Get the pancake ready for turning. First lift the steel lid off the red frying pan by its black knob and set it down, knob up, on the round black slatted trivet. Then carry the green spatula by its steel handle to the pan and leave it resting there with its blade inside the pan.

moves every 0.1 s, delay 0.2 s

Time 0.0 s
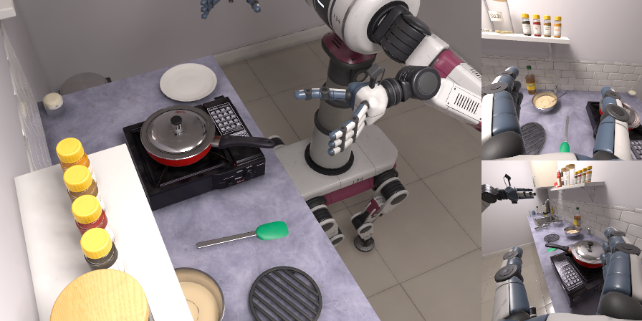C549 R490700561501507400400500499126t500425645i523574647m500574647r477574647e501675695 L538679433408507462462502592126t500576645i523426647m500426647r477426647e661714459

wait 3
Re501501500 Le498503498
R500499500e502503500 L500499500e497505497
Re503504501 Le496506496
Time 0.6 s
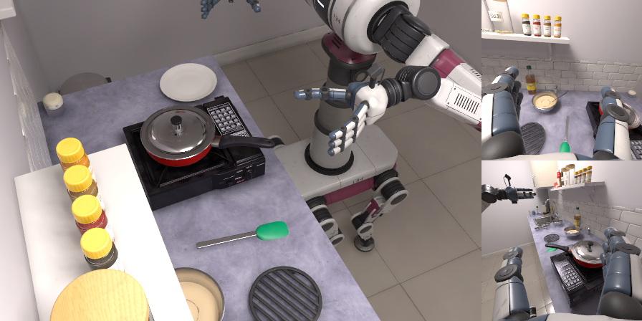C549 R490700561501507400400500499126t500425645i523574647m500574647r477574647e501675695 L538679433408507462462502592126t500576645i523426647m500426647r477426647e661714459

Re503503500 Le496506496
Re504504500 Le496507496
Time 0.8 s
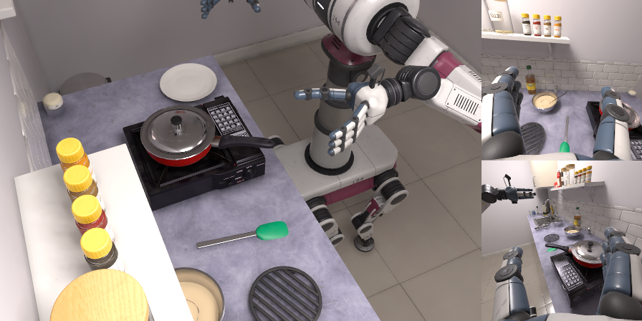C549 R490699561501507400400500499126t500425645i523574647m500574647r477574647e502675696 L538679433408507462462501592126t500576645i523426647m500426647r477426647e660715459

Re504504500 Le495508495
Re505504500 Le494510495
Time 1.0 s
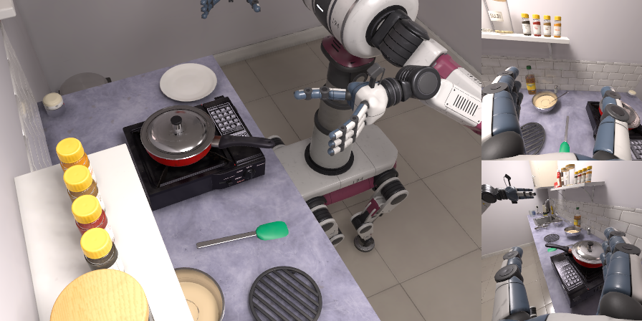C549 R490699561501507400400500499126t500425645i523574647m500574647r477574647e502676696 L538679433408507462462502592126t500576645i523426647m500426647r477426647e660716458

R500499500e506504500 Le493510494
Re506504500 Le493511494
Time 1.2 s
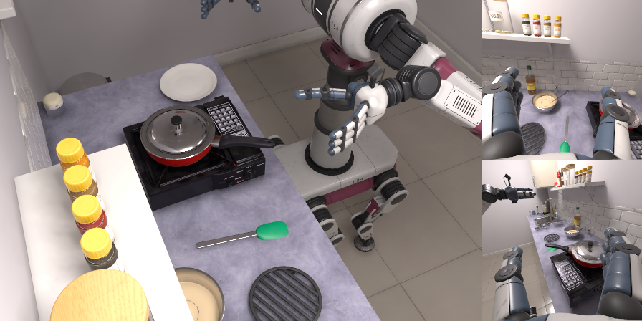C549 R490699561501507400400500499126t500425645i523574647m500574647r477574647e503677696 L538679433408507462462502592126t500576645i523426647m500426647r477426647e659718457

Re506503500 Le492511494
Re506503499 Le492511494
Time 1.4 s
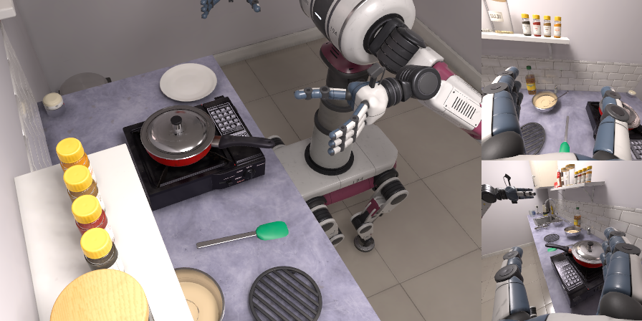C549 R490700561501507400400500499126t500425645i523574647m500574647r477574647e504678696 L538679433408507462462501592126t500576645i523426647m500426647r477426647e657720456

Re507504499 Le492511494
Re505509501 Le492510494
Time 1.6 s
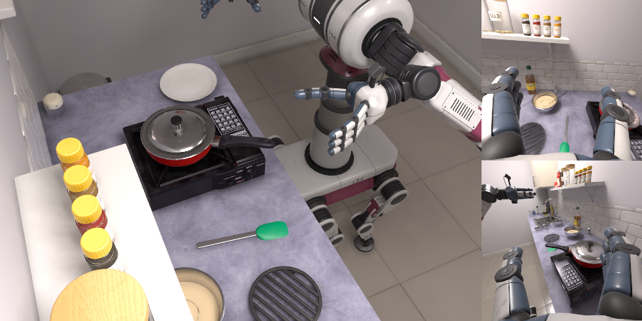C549 R490699561501507400400500499126t500425645i523574647m500574647r477574647e506678696 L538679433408507462462501592126t500576645i523426647m500426647r477426647e656722455

R500500500e500519504 Le492510494
Re496525505 Le492510495
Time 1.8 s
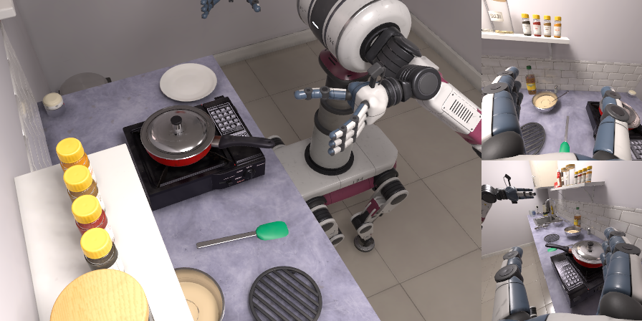C549 R490699561501507400400500499126t500425645i523574647m500574647r477574647e507679695 L538679433408507462462502592126t500576645i523426647m500426647r477426647e654724453

Re495525504 Le493509495
Re496522503 Le493507496
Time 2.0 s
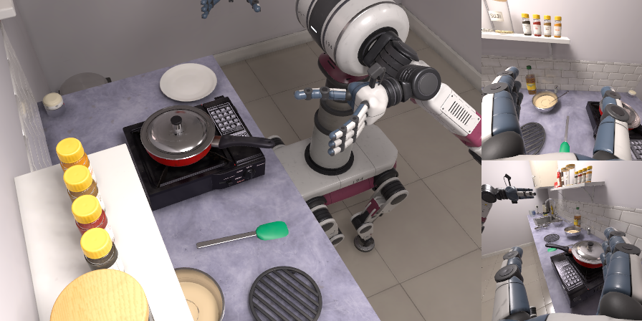C549 R490699561501507400400500499126t500425645i523574647m500574647r477574647e507682696 L538679433408507462462501592126t500576645i523426647m500426647r477426647e652726452

Re496519502 Le494507497
Re497515501 L500501500e495506497
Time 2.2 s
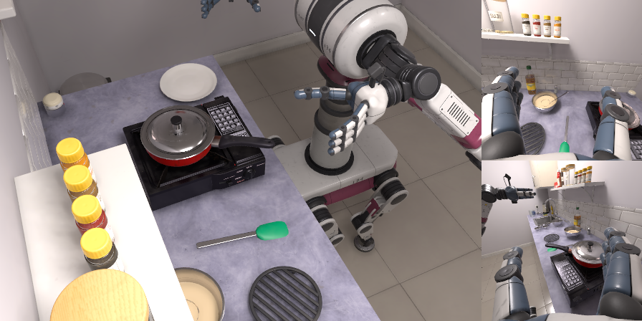C549 R490699561501507400400500499126t500425645i523574647m500574647r477574647e506688697 L538679433408507462462502592126t500576645i523426647m500426647r477426647e651728451

R500501500 Le497504498
hold
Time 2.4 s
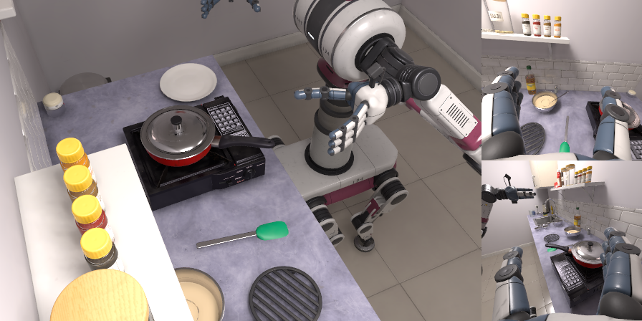C549 R490699561501507400400500499126t500425645i523574647m500574647r477574647e506692697 L538679433408507462462501592126t500576645i523426647m500426647r477426647e649730450

hold
Re498504501
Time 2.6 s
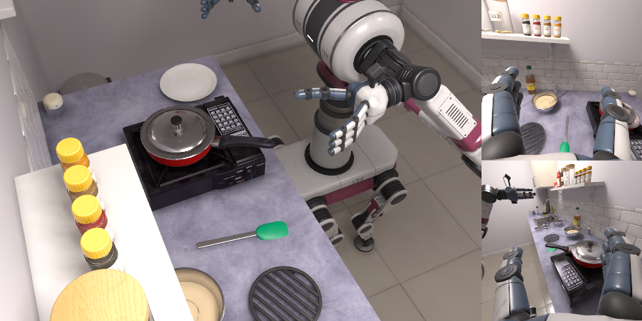C549 R490699561501507400400500499126t500425645i523574647m500574647r477574647e505694697 L538679433408507462462502592126t500576645i523426647m500426647r477426647e648731450

hold
hold
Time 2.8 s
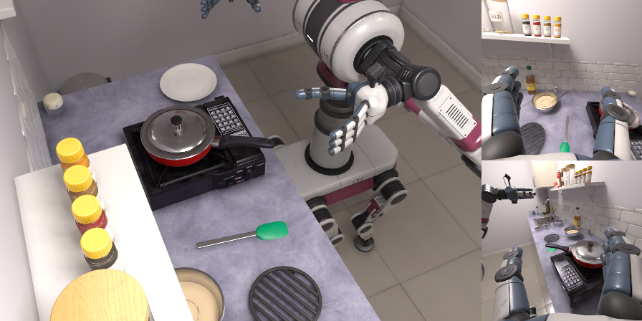C549 R490699561501507400400500499126t500425645i523574647m500574647r477574647e505694697 L538679433408507462462502592126t500576645i523426647m500426647r477426647e648731450

hold
hold
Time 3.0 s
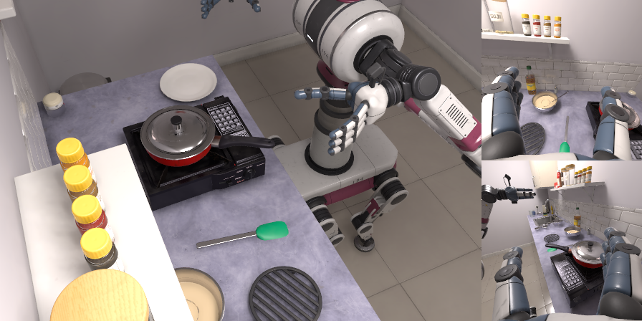C549 R490699561501507400400500499126t500425645i523574647m500574647r477574647e505695698 L538679433408507462462502592126t500576645i523426647m500426647r477426647e648731450

Li500499500r500499500
Li500492496r500492496
Li500483492r500483492
Li500481489r500481489
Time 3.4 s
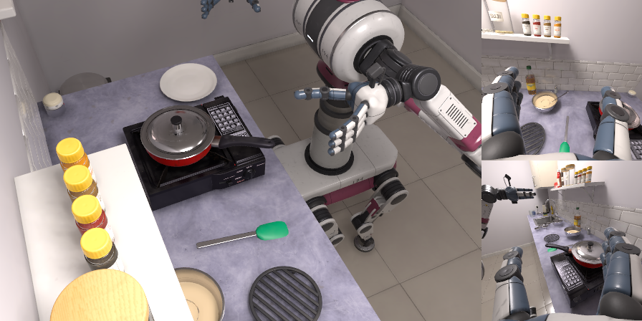C549 R490700561501507400400500499126t500425645i523574647m500574647r477574647e505695698 L538679433408507462462502592126t500576645i523425646m500426647r477425646e648731450

hold
Li500491493r500491493
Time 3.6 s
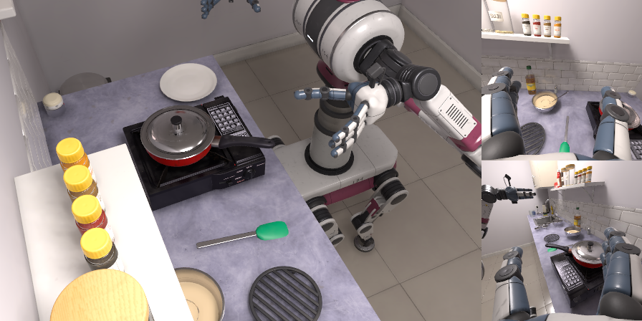C549 R490700561501507400400500499126t500425645i523574647m500574647r477574647e505695698 L538679433408507462462502592126t500576645i523414642m500426647r477414642e648731450

hold
hold
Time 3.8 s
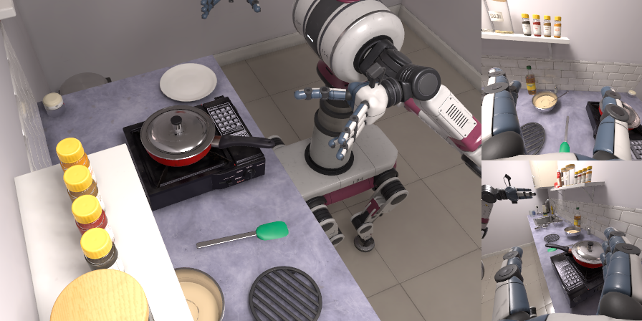C549 R490700561501507400400500499126t500425645i523574647m500574647r477574647e505695698 L538679433408507462462502592126t500576645i523409638m500426647r477409638e648731450

hold
L492506508500501498500t500492500i500492493m500508500r500492493
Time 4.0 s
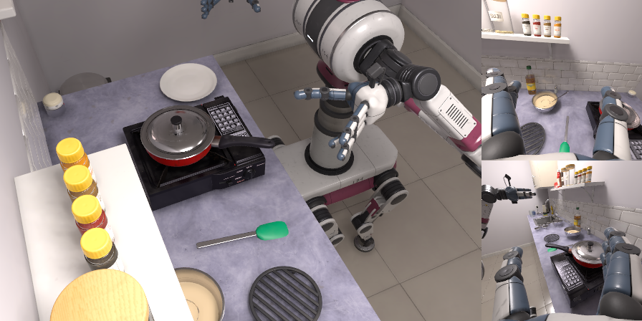C549 R490700561501507400400500499126t500425645i523574647m500574647r477574647e505695698 L538679433408507462462502592126t500576645i523406636m500426647r477406636e648731450

L483512516501501496500t500488500m500512500
L474518524501501494500t500489500m500512500
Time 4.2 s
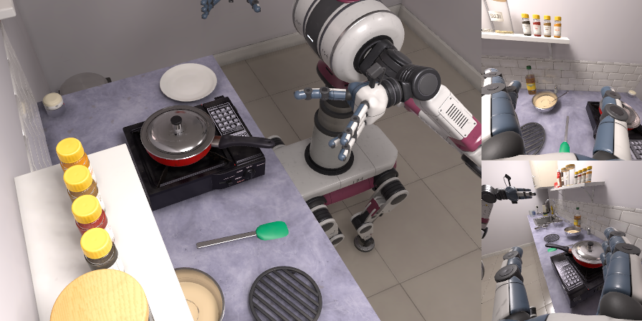C549 R490700561501507400400500499126t500425645i523574647m500574647r477574647e505695698 L538680433408507462462502592126t500575645i523404635m500426647r477404635e648731450

L470522530501502492500t500491499m500511499
L468524533502502492500t500493500m500511500
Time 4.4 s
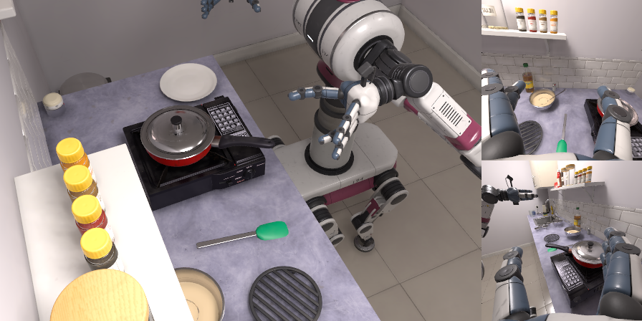C549 R490700561501507400400500499126t500425645i523574647m500574647r477574647e505695698 L533683437408511463463502593114t500567646i523401632m500435647r477401632e647729448

L467524533502502492500t500493500m500511500
L466524533501503491500t500494500m500512500
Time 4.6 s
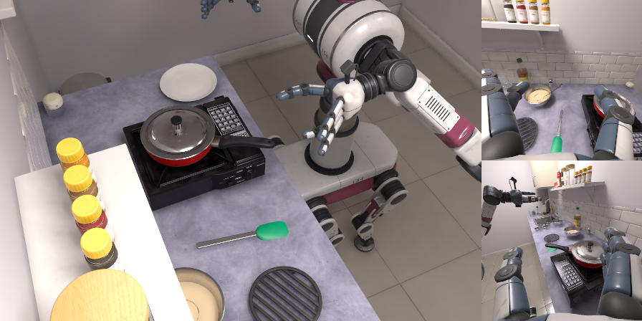C549 R490700561501507400400500499126t500425645i523574647m500574647r477574647e505695698 L526688444408516464464504593103t500563645i523400632m500442647r477400632e643726446

L466525534501503491500t500493499m500512497
L467524534502502492500t500493499m500512492
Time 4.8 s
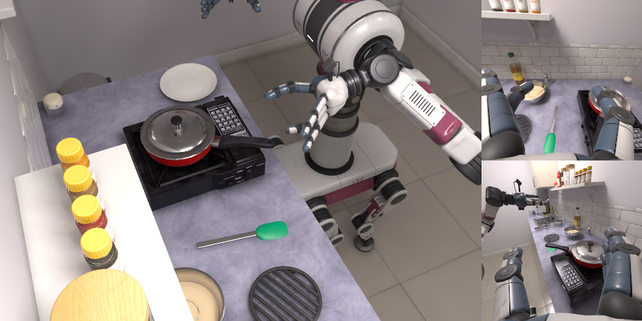C549 R490700561501507400400500499126t500425645i523574647m500574647r477574647e505695698 L519693451409522466466504594093t500559646i523400631m500448647r477400631e636722442

L467524534502502492500t500492499m500511488
L466524533502502491500t500491500m500505493
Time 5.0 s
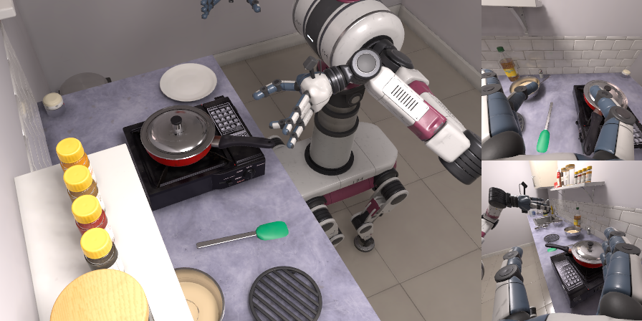C549 R490700561501507400400500499126t500425645i523574647m500574647r477574647e505695698 L512698458410528468468505595082t500555645i523400631m500456645r477400631e628717439

L466525533502503491500t500491497m500503495e445483496
L466524533501503492500t500490493
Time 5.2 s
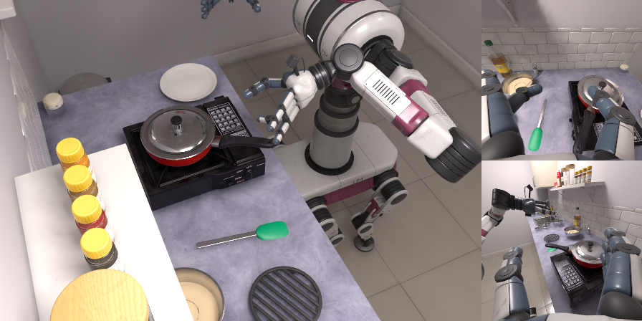C549 R490700561501507400400500499126t500425645i523574647m500574647r477574647e505695698 L505703465411534469469506595070t500552645i523400631m500464638r477400631e618713437

L467524534501502492500t500490490
L467524534501502492500t500494493
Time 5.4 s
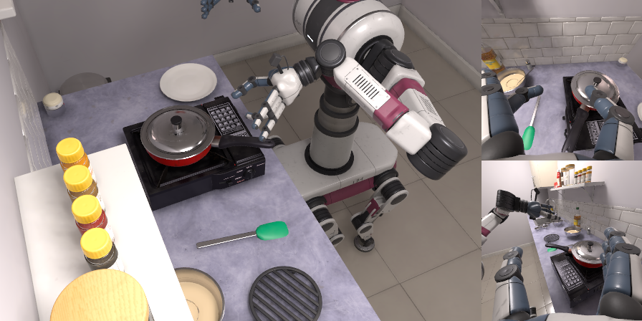C549 R490700561501507400400500499126t500425645i523574647m500574647r477574647e505694698 L498709472413540472472506596064t500546644i523400631m500465636r477400631e607709436

L466525534502503491500t500496494
L466525532502503490500t500497500i500498498m500504499r500498498
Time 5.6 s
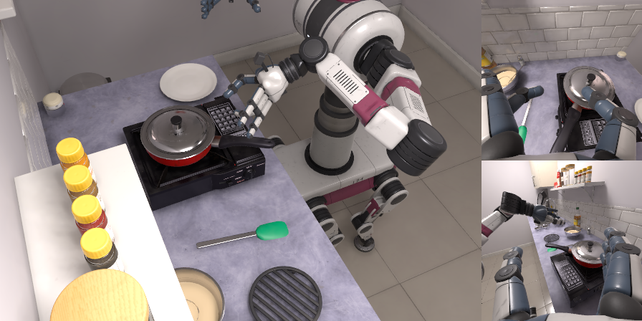C549 R490700561501507400400500499126t500425645i523574647m500574647r477574647e505694698 L491714479415545473473507596057t500540638i523400631m500465635r477400631e595706436

L467525530502503489500t500493501i500501500m500513496r500501500e450495516
L467526525502503491500t500501500i500498498m500499500r500498498e456501516
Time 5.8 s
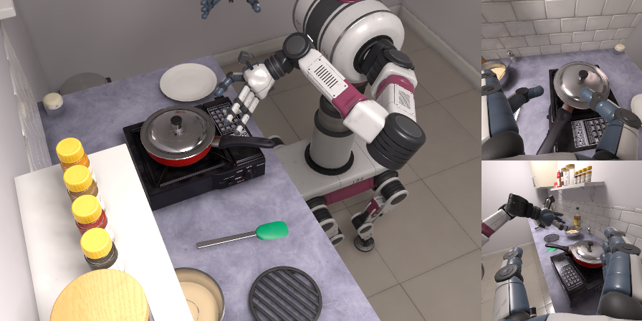C549 R490700561501507400400500499126t500425645i523574647m500574647r477574647e505694698 L483719486418551476476508597054t500537635i523400631m500465635r477400631e583703438

L468527518501502494500t500501498e464508513
L472526509501501496500e474509510
